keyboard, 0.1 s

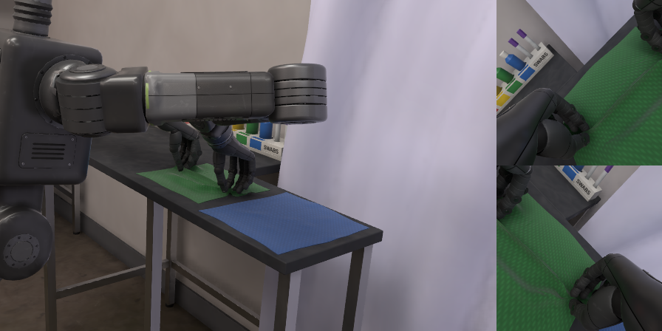R -17 430 1278, 0 100 0, 60 0 80, 4, tips 16 40 122, 21 55 124, 4 63 125, -12 54 122, -28 57 109. L -135 429 1422, 1 100 0, -87 1 -49, 4, tips 16 -41 124, 22 -55 126, 4 -65 124, -13 -55 121, -27 -57 110. Base. Camera 445, 2 28 96, 100 -7 0

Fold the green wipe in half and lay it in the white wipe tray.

R> r2 x4 thumb 0 1 0 little 0 -1 0 L> r3 x3 little 0 1 0
